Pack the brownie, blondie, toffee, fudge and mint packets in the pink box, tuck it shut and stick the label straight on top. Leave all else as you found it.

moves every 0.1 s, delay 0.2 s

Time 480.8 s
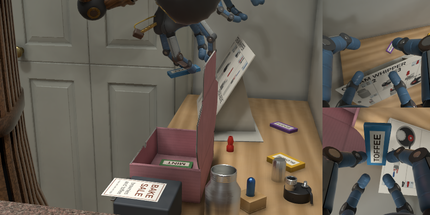C517 R522562542545589509547468582052t500462679i539501679m500533677r467500677e509509434 L574533625563571468514450415090t500555679i555500678m500446678r446500678e438531655

R485533465500516503500
R494532462500515504500
R501531461500514504500
R505532462500512504500
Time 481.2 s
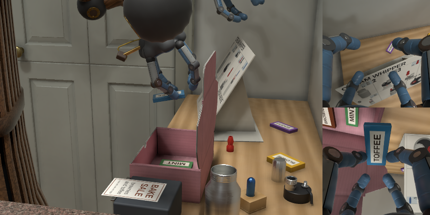C517 R514577527543590499566469569052t500462679i539501679m500533677r467500677e496516427 L574533625563571468514450415090t500555679i555500678m500446678r446500678e438531655

R506532467500511504500
R505533475500508503500
R502534483500505502500
R500535491
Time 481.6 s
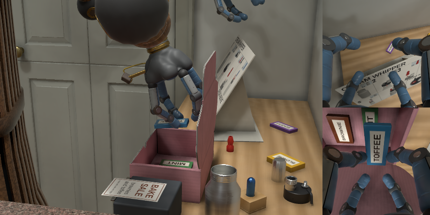C517 R516592512538592492579473555052t500462679i539501679m500533677r467500677e487515415 L575533625563571468514450415090t500555679i555500678m500446678r446500678e438531655

R499535497500501500500
R499530500
R499523500
R499517500
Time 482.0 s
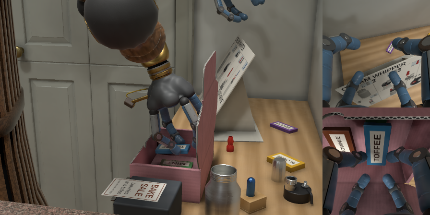C517 R516608508536593490581474553052t500462679i539501679m500533677r467500677e483517415 L575533625563571468514450415090t500555679i555500678m500446678r446500678e438531655

R499513499
R499507499
hold
hold
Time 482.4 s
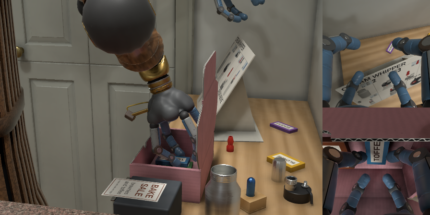C517 R516615508536593490581474553051t500462679i539501679m500533677r467500677e482519416 L575533625563571468514450415090t500555679i555500678m500446678r446500678e438531655

Rt500502499i498498499
Rt500501500i499500500
Rt500499500i501500500m500501500r499500500
Rt500498500i502499500m500502500r498500500
Rt500497500i502499500m500503500r497500500
R499500500t500496500i503499500m500504500r496500500
Rt500494500i505499500m500507501r492500501
Rt500497500i504499500m500507501r492500501
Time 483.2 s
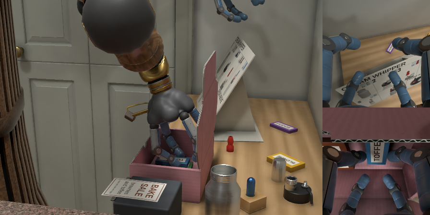C517 R516615508536593490581474553056t500460679i541502679m500535677r465500677e482519416 L575533625563571468514450415090t500555679i555500678m500446678r446500678e438531655

Ri501499500m500506501
Rm500504501r496500501
hold
hold
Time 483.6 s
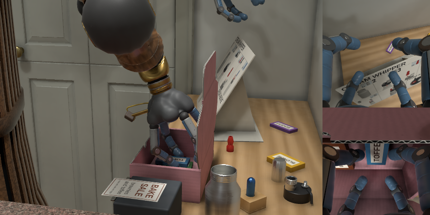C517 R516615508536593490581474553067t500456679i545500679m500543678r457500678e482519416 L575533625563571468514450415090t500555679i555500678m500446678r446500678e438531655

R499490500t500499500i501500500m500502500r498500500 L503501498501503500500t500499499
R499479500 L507503497503506499500t500493499i492500499m500508499r508500499
R500468499 L512504495505510499500t500497500i499500501m500501501r501500501
R499459501t500497500i503500500m500503500r497500500 L516507493506513499500t500496499i495500499m500505499r505500499
R495454508501498499500t500492500i508500500m500508500r492500500 L518508493507514499500t500501501i501500501m500499501r499500501
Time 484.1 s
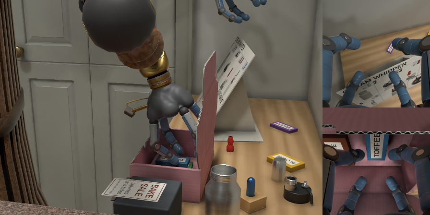C517 R516610508537593490581474553069t500455679i545500679m500544678r455500679e482518415 L576533624562571467509452413087t500553679i554500678m500447678r447500678e439530656

R491455515501496499500t500486500i513500500m500514500r487500500 L518510493507515499500e524480516
R487460525501495498500t500486500i515500500m500515500r486500500e514503514 L518511492507516498500t500501501e525479514
R483465534502494497500 L518511492507516498500
R483469540502492497500 L516512492507516498500
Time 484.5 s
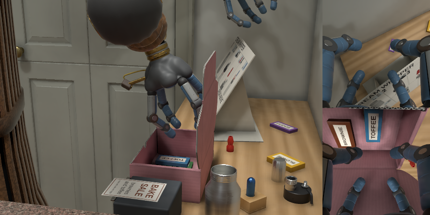C517 R515592512537593493579472555084t500448679i551500679m500551678r448500679e485515414 L584538621555574462490461409083t500551679i551500679m500449679r449500679e449522663

R486471541502491497500 L515513492508516498500
R496470540503490498500 L515514492508516498500
R507469537504490499500 L515514491507516499500
R520469532504491500500 L513515490507515499500
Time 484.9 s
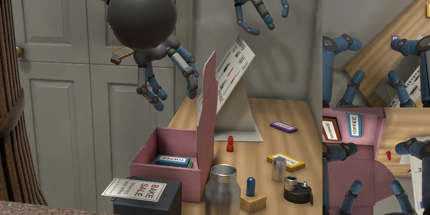C517 R509577528541591500571468562104t500439679i562500679m500562678r439500679e491519425 L592544617547578458466472410083t500552679i552500679m500448679r448500679e459514666

R529470527503491500500 L512517490508515498500e524484498
R535472522503491501500 L510518491508516498500
R540474518504492501500 L509518491508516498500
R544476514504492502500 L507519490507515498500
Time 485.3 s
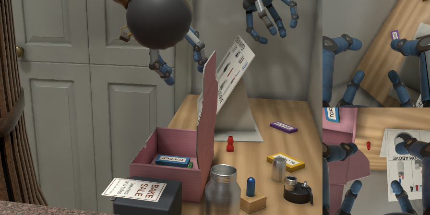C517 R517564544540591510562465571104t500438679i562500679m500562678r439500679e498520435 L598552613537582456444482419083t500552679i552500679m500448679r448500679e470507666

R547480509503492503500e521480498 L506520489507515498500
R549485503502492503500e520477494 L505521489508516497500
R551491497502492504500e517478491 L505522489508516497500
R551498489501492506500 L503523490508515498500
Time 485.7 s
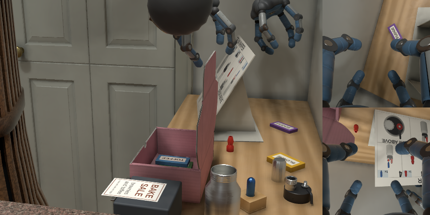C517 R533554550535592518555464576104t500438679i562500679m500562678r439500679e507513437 L602560610530585457428491432083t500552679i552500679m500448679r448500679e479503662

R549505482500492506500 L502523489508515498500
R544515477499492506500 L501523488507516497500
R537524474498492507500 L500523488507516497500e517494484
R527533473498492507500 L500523488508515497500e517494484
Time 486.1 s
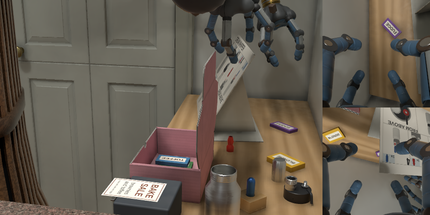C517 R558553548524595522547469583104t500438679i562500679m500562678r439500679e513504433 L604572605522590461411502454083t500552679i552500679m500448679r448500679e487501657

R519539474498492507500 L500523488508515497500e516496482
R511543475497492506500 L499524488507516497500e515498480
R506545475496492506500 L499523489507516497500e514498479
R501546477496492505500 L498523488507515497500e513499479
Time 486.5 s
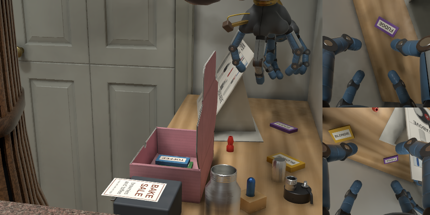C517 R571567536510597521539477589104t500438679i562500679m500562678r439500679e514501430 L604583600517593467403510478083t500552679i552500679m500448679r448500679e493499651

R498545479497493505500 L498523487507515496500e512500479
R497542480497494505500 L498521488507514496500
R496538483497494504500 L497519490506513497500
R496529488497495502500 L497514492505510498500
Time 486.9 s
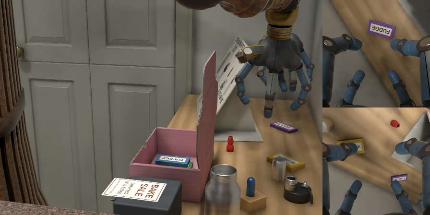C517 R572588526498599516529485594104t500438679i562500679m500562678r438500679e512503431 L604594595514595473401516503083t500552679i552500679m500448679r448500679e497500643

R496520491498497501500 L498509495504506498500
R497509495499499501500 L498503498502503499500
R498502499 L498500499
hold
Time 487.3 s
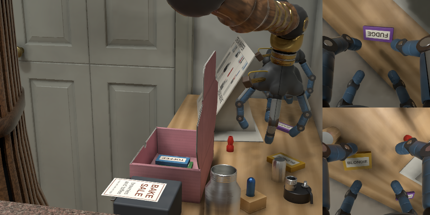C517 R571601520492599513523489597104t500438679i562500679m500562678r438500679e511506433 L604601591514597478404518520083t500552679i552500679m500448679r448500679e499500638

hold
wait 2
L497498500
hold
hold
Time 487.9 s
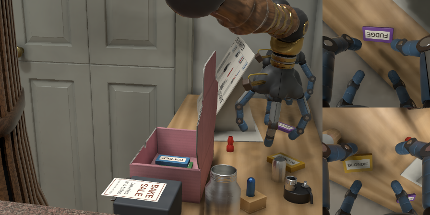C517 R571602520492599512523490597104t500438679i562500679m500562678r438500679e511506433 L604601591513597478404518521083t500552679i552500679m500448679r448500679e500500638

hold
L498505493t500497499i497500499m500503499r503500499
L497513486t500494498i492500498m500508498r508500498
L495522479t500498499i497500499m500503499r503500499
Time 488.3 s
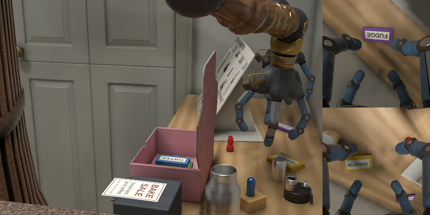C517 R570602520492599512523490597104t500438679i562500679m500562678r438500679e511506433 L604601591513597478404518521083t500552679i552500679m500448679r448500679e499500638

L495527476500500499500t500496499i494500499m500506499r506500499
L495526479t500502501i503500501m500497501r497500501
L497522487
L497518494
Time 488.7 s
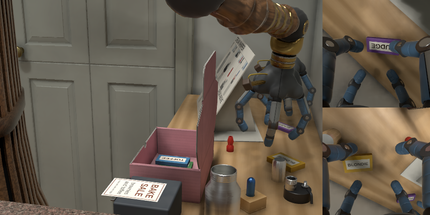C517 R571602520492599512523490597104t500438679i562500679m500562678r438500679e511506433 L603611583513597478404518521074t500548678i547500678m500453678r453500678e500504630

L497512499
L498505501
hold
Lt500502501
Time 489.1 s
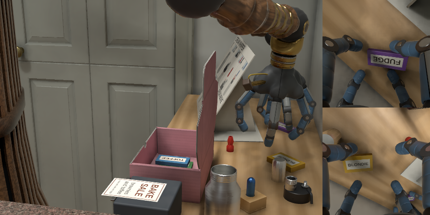C517 R571602520492599512523490597104t500438679i562500679m500562678r438500679e511506433 L602619579513597478404518521077t500548678i549500679m500451679r451500678e501506622

Lr499501501
Lt500499501i498500500m500502500r501501501
L498503502t500493500i492500500m500508500r507500500
L498503503499501498500t500489500i489500500m500512500r511500500
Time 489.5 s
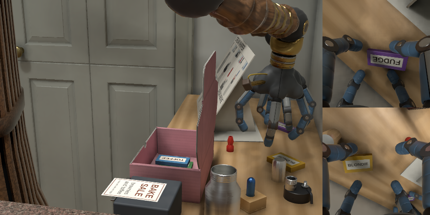C517 R570602520492599512523490597104t500438679i562500679m500562678r438500679e511506433 L602619579513597478404518521077t500548678i549500679m500451679r451500678e502505621

L498504502t500489500i488500500m500512500r512501500
L498503502t500499500i497500499m500503499r502501499
L497503502t500500499i497500498m500503498r503501498
L497503503499500499500t500501499r503502498
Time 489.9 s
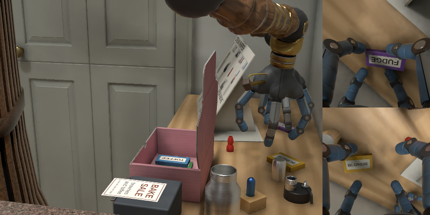C517 R570602520492599512523490597104t500438679i562500679m500562678r438500679e511506433 L602619580513597478404518521061t500539678i542500679m500459679r459499678e501506622

Lt500498500i495500499m500505499r506503499
L497501503t500498501e502498499
L497495503
L498487505
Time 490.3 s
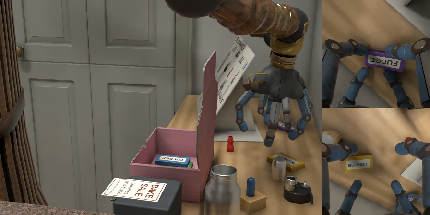C517 R571602519492599512523490597104t500438679i562500679m500562678r438500679e511506433 L602620580514597478404518521054t500537676i537500677m500464677r461498677e501506622

L500478511
L500473516
L499476516
L498482513
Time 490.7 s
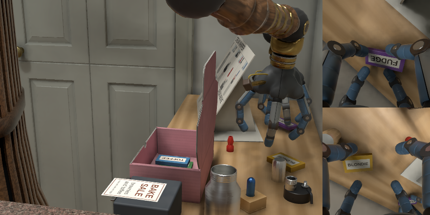C517 R571602520492599512523490597104t500438679i562500679m500562678r438500679e511506433 L602615583514596478404519521052t500538678i534500677m500467677r462498678e500505629

L499490507t500496499r504504499
hold
L499499500
hold
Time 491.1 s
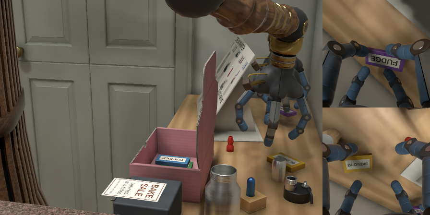C517 R570602520492599512523490597104t500438679i562500679m500562678r438500679e511506433 L602607588515596477404520521052t500538678i534500677m500467677r462498678e498504636

L498497500
L498489499499499501500
L498479497499497502500e507490503
L499467494499495504500
